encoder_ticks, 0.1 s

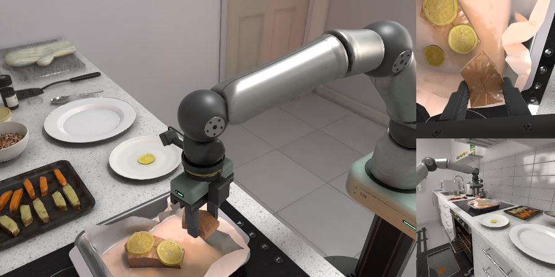R joints -3 41 -13 63 9 77 67, 673 -45 1036, 0 0 -100, -97 -23 0, 42. Torso joints 488. Base. Camera 951 344 1538, -49 -67 -56, -81 59 1
2013,2515,1896,2759,2149,2929,2816,42,488,0,0,2048

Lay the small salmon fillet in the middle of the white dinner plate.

2014,2515,1896,2759,2149,2929,2815,41,488,0,-11,2048
